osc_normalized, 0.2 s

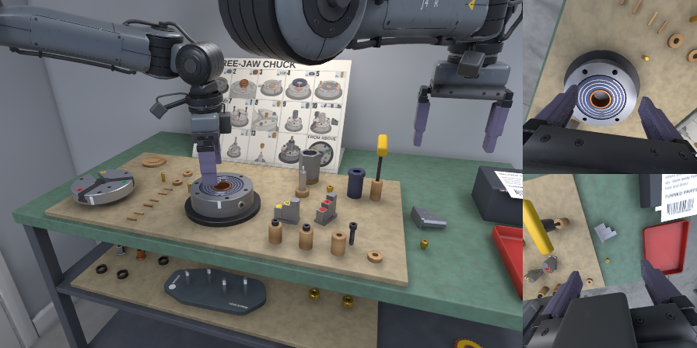R 299 -401 186, 0 0 -100, 0 -100 0, 94. L 260 29 95, 1 -2 -100, 93 37 0, 94. Base. Camera -302 -285 382, 85 31 -43, 33 -94 -2

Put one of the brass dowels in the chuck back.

[0.000, 0.000, 0.000, 0.000, 0.000, 0.000, -1.00, 0.078, 0.231, -0.023, 0.009, 0.006, -0.457, -0.21, 0.000, 0.000, 0.000]
